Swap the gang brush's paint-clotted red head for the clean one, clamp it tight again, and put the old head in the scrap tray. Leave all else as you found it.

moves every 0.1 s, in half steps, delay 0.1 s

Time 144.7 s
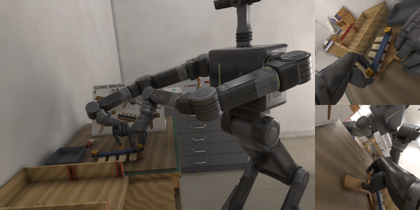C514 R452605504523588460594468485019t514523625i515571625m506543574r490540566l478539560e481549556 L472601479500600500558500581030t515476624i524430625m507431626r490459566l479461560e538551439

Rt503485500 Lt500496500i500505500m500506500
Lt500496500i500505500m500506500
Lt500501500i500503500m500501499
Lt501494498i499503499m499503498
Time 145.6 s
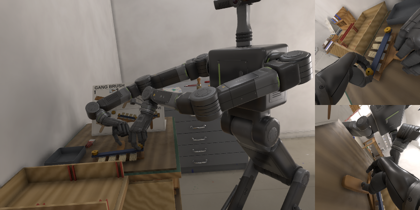C514 R452605504524588460594468485020t514522623i515571625m506543574r490540566l478539560e481549556 L472601479500600500559500581018t515471624i524437625m506439625r490460563l479461557e538551439

L500498497500590500500r500500497l500500498e515492413
L501498498500602500500
L500498500502604501500r500499497l500500498e524486411
L500498500502602501500
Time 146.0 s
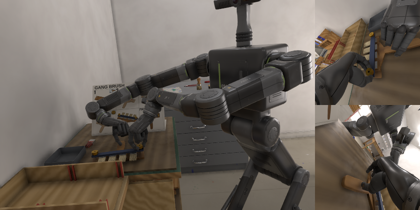C514 R452605504523588460594468485019t515523624i515571625m506543574r490540566l478539560e481549556 L472601479500600499592500540018t516471624i524437625m506439625r490460560l479461555e541550424

Rt503487502 L502498501503602500500r500499498l500499498
L502498501501600498500e519480452
L503498500502596501500t500484495i498509497r500499498l500499498e506454467
Rt503486501 L503498500502588501500e499452484
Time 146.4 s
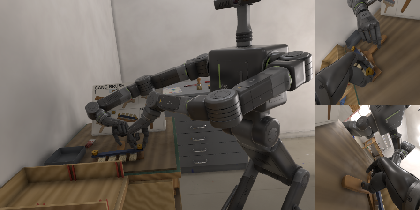C514 R452605504523588460594468485019t515523624i515571625m506543574r490540566l478539560e481549556 L472601479500600499595499469018t516470624i524436625m506439625r490459557l479460552e545547411

L503498500503578500500
Rt503485501 L503498500501574498500
L503498500501576498500
Rt503485501 L503498500501580498500
